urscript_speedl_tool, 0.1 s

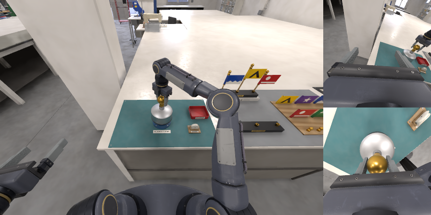R 2 469 518, 0 100 0, 71 0 -70, 53. L -358 332 158, -10 28 96, 97 -17 15, 110. Base. Head 0 45. Camera 666, 0 71 71, 100 0 0

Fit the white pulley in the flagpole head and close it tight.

speedl(in_tool([-0.006, 0.000, -0.001, 0.01, -0.01, -2.09]), a=5) # right
rq_move(156) # right
speedl(in_tool([0.000, 0.000, 0.000, 0.00, 0.00, 0.00]), a=5) # left
rq_move(0) # left
set_base([0.000, 0.000, 0.00])
set_head([0.00, 0.00])
